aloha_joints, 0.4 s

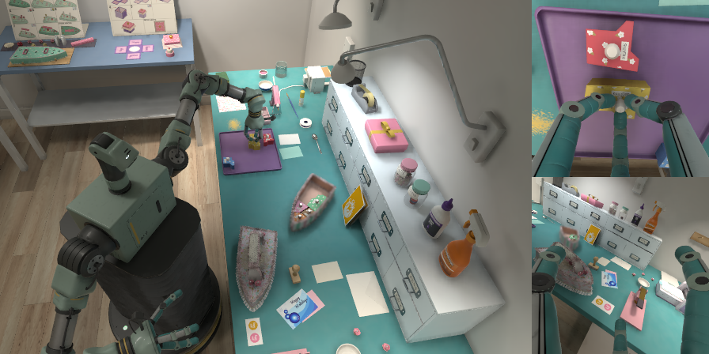R joints 5 47 23 138 -98 65 -118, 400 -216 275, 57 82 -7, 81 -58 -12, 142, tips 0 -82 147, 71 41 147, -71 41 147. L joints 53 117 -87 85 -89 73 -78, 117 728 52, 0 0 -100, 93 -36 0, 15, tips 0 15 147, 14 -8 147, -13 -8 147. Torso joints 253. Base. Camera 717 -453 1304, -27 59 -76, 90 44 3
[0.932, 2.036, -1.526, 1.481, -1.558, 1.271, -1.362, 0.10, 0.000, 0.015, 0.147, 0.014, -0.008, 0.147, -0.013, -0.008, 0.147, 0.085, 0.825, 0.393, 2.411, -1.705, 1.128, -2.055, 1.00, 0.000, -0.082, 0.147, 0.071, 0.041, 0.147, -0.071, 0.041, 0.147, 0.253, 0.000, 0.000, 0.000]

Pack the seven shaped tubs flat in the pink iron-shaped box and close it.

[0.931, 2.037, -1.524, 1.482, -1.559, 1.273, -1.363, 0.00, 0.000, 0.008, 0.144, 0.005, -0.003, 0.142, -0.004, -0.002, 0.141, 0.085, 0.825, 0.393, 2.411, -1.705, 1.128, -2.055, 1.00, 0.000, -0.082, 0.147, 0.071, 0.041, 0.147, -0.071, 0.041, 0.147, 0.253, 0.000, 0.000, 0.000]
